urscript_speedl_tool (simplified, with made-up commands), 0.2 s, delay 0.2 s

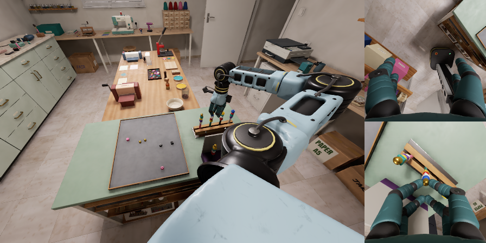R 179 462 507, 2 100 -2, 59 0 81, 7, tips 19 -10 131, 19 13 132, -19 5 130, -19 -7 130. L -471 261 -136, 0 100 0, 58 0 81, 112, tips 19 66 131, 19 -66 131, -19 -66 131, -19 66 131. Base. Head -54 46. Camera 620, 0 72 70, 100 0 0

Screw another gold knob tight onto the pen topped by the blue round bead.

right: speedl(in_tool([0.006, -0.034, -0.003, 0.05, 0.01, 1.80]), a=5)
right: rq_move(255)
right: set_thumb([0.000, 0.000, 0.000])
right: set_index([0.000, 0.000, 0.000])
right: set_middle([0.000, 0.000, 0.000])
right: set_ring([0.000, 0.000, 0.000])
left: speedl(in_tool([0.002, -0.001, 0.001, 0.00, 0.00, 0.00]), a=5)
left: rq_move(0)
left: set_thumb([0.000, 0.000, 0.000])
left: set_index([0.000, 0.000, 0.000])
left: set_middle([0.000, 0.000, 0.000])
left: set_ring([0.000, 0.000, 0.000])
set_base([0.000, 0.000, 0.00])
set_head([0.00, 0.00])
